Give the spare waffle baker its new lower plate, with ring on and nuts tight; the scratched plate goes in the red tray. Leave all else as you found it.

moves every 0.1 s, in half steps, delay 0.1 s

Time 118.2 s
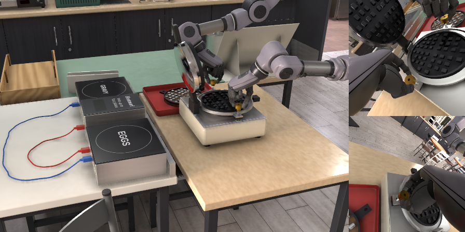C526 R539647626501600500596499472009t514530624i522564625m505545563r488543556l472540551e583584663 L557647570500600500597500475011t514472624i522437626m505455563r488457556l472460551e659606565

R498506502 L499504504t503489497i499511496
R500504502 L500504502t503490498i499510497
R500504500 L500506500t503491498i499509497
R500508500 L500508500
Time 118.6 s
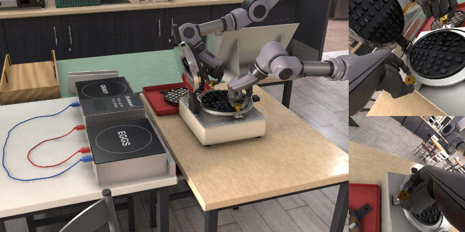C526 R539648626500600500596499472009t514530624i522564625m505545563r488543556l472540551e583583663 L557648570500600500597500475011t515472624i522438625m505455563r488457556l472460551e659606566

R500510500 L500510500
R500508500 L498508500
R500504500 L500504500i499510497
hold
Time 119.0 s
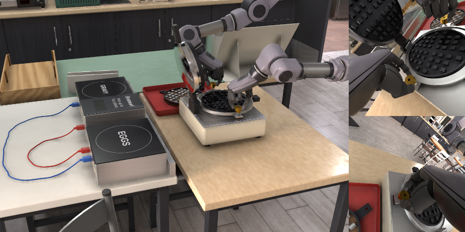C526 R539650626501600500596499472009t514530624i522564625m505545563r488543556l472540551e582583663 L557650570500600500597500475011t515472624i522437626m505455563r488457556l472460551e659606566

L500500500
R500500500
hold
R498504500t505519494i498480493l500501500 L500504500
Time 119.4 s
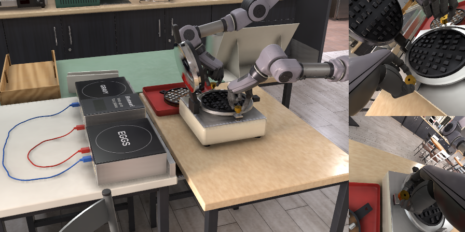C526 R539650626500600500596499472009t514530624i522564625m505545563r488543556l472540551e582583663 L557650570500600500597500475011t515472624i522437626m505455563r488457556l472460551e659606566

R498506500 L500508500
R500506500 L500508500
R500506500500506502500 L500506500500506500500
R500506500500540502500t503518495i498482493 L500504502500536500500
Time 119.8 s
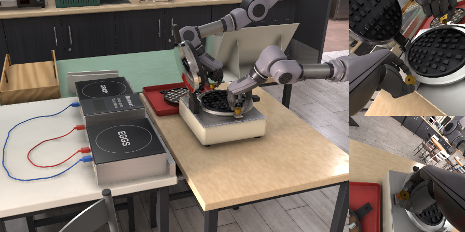C526 R539651626501600500596499472010t516530624i522564625m505545563r488543556l472541551e582582662 L557652570500600500597500475011t515472624i522437626m505455563r488457556l472460551e659606566

R498502502500576500500t503517495i498483494 L500502502500570500500
R497502504500596500500t503516495i499484494 L500502502500590498500
R497502504500600500500t504515496i499485495 L500502502500596498500
R499502504500602500500 L500502502502596500500t500490498i499509497
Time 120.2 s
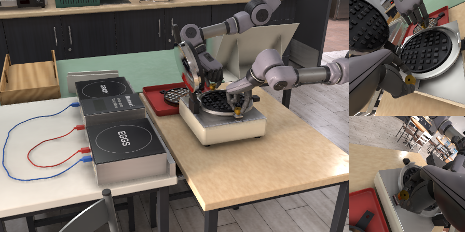C526 R539652626500600500575500434010t515530624i522563625m505545563r488543556l472541551e589589669 L556652570500600500579500438011t516473624i522438626m505455563r488457556l472460551e653605560

R499502504498602500500t503514496i499485495 L502502502502594500500
R501502504498600500500 L502502502500592500500
R501502504500600500500i499486495 L500500502500594500500
R504502503500602502500 L500500502500596500500t502489497i499510497
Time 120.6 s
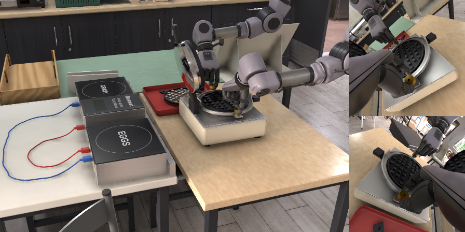C526 R539652627501600500513500401010t516529624i522564625m505545563r488543556l472541551e604599679 L556652571499600500523501403011t514472625i522438625m505455563r488457556l472460551e636599555

R504502503500600502500 L502502502498594500500
R504502503500600502500 L502502502498594500500
R504502503498594500500t503512497i499488496 L502500502498586500500t501492498i499508497
R502500500498562502500t501504499i500496499 L500500502498556500500t501497499i500503499
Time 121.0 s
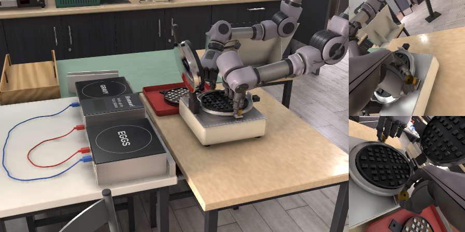C526 R539652627500600500445501417010t515529624i522563625m505545563r488543556l472541551e621605683 L557652571499600501456500410011t515472624i522438625m505455563r488457556l472460551e619590555

R500500500500516502500t500499500i500501500 L498500502498514498500t499500500i500499500
R498500498502456500500 L496500499498458500500t499500500
R498500498502410498500t501500500i500501500 L496500497498414500500t499500500i500499500
R498500498500384500500t500499500i500501500 L499502496500392500500t500501500i500499500
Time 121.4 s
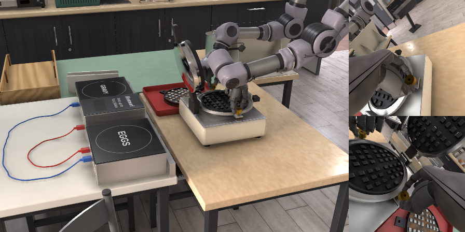C526 R539652627500600500440501420013t515527624i522565625m505545563r488543556l472541551e620604683 L556652572500600500453500412013t514473624i522436626m505455563r488457556l472460551e620590555

R499500496498380500500t500498500i500502500 L499502496500386500500t501503500i500497500
R499498496498380500500i500502500 L499502496500386500500t501504500
R499498496498378500500t500498500m500500501 L501500496500384500500t501503500i500498500m500500501
R501498496500380500500t500499500m500499505r500498505l500498504 L501500496500386502500t501500500m500501505r500502505l500501504
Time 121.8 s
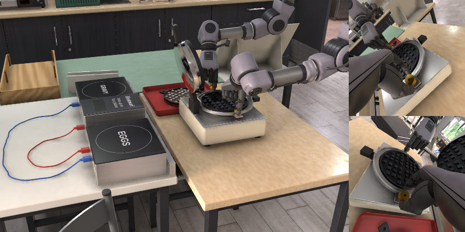C526 R539652627500600500510500400015t515526624i522567625m505545563r488543556l472541551e606600680 L556652571501600500520500402017t515476624i522433626m505455563r488457556l472460551e635598555

R503498496500380498500t500502500i500498500m500499511r501497511l501497509 L503500496500386502500t500497500i500502500m500502512r500503510l501503509
R505498497500380498500t500505500i499495500m500499510 L504500499500388502500t500494500i500505500
R503496496500388498500t500505500r500499506 L502498498502394502500
R502496498502428498500i500497499r500500501l500500501 L500498498499432504500t500498500i500501500l500500501
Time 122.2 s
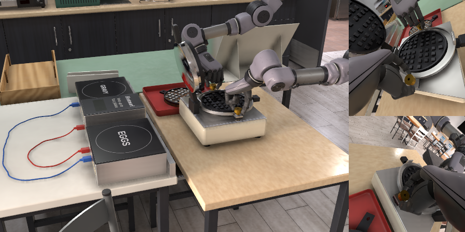C526 R539652626500600499587500451012t515527624i522565626m505544573r489540566l473537559e584585665 L557652570501600500589499455012t515473624i522435626m505457574r489460565l473463559e657606563

R502498498502478498500t501511497i499490496m500500498r500500498l500500498 L500498498500478502500t501494499i500506498m500499499
R500500500502542500500t502519494i499482493m500500497r500500497 L498500502500540502500t502486496i499514495m500500497r500499498l500500498
R498500502502590500500t502522493i498481493m500500497r500500497l500500497 L498500502500586500500t503479493i499521492r500500497l500500497
R498500502500616500500t503521493m500500497r500500497 L498498502500608500500t502481494i498517493m500500497
